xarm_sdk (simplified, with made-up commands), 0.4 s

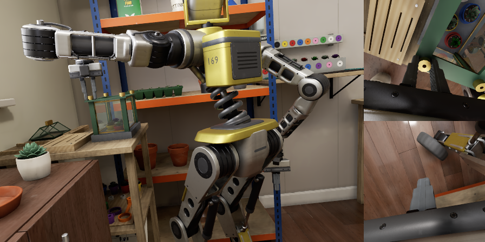R -24 -270 528, -9 11 -99, 64 77 3, 0. L 336 353 1007, 0 0 -100, -41 -91 0, 21. Base. Camera -625 618 1033, 81 -57 -17, -59 -80 -10
right.set_servo_cartesian([-23.8, -270.1, 528.1, 178.1, -7.9, 140.7])
right.set_gripper_position(0)
left.set_servo_cartesian([335.9, 353.0, 1006.7, 180.0, -0.2, -24.0])
left.set_gripper_position(161)
base.move(0.0, 0.0, 0.0)

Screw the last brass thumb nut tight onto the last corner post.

right.set_gripper_position(2)
left.set_servo_cartesian([335.9, 353.0, 1005.8, 180.0, -0.2, -13.3])
left.set_gripper_position(238)
base.move(0.0, 0.1, 0.0)
